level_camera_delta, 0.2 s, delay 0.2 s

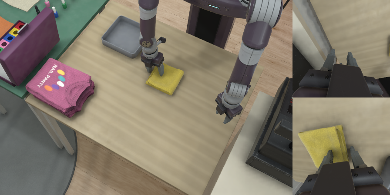R 42 1278 844, 18 98 -10, -86 21 46, 56. L 308 1155 548, 0 100 0, -51 0 86, 41. Base. Camera 1300, 0 88 48, 100 0 0

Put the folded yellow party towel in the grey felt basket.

R501504500500500500500 L500500500 B500500500
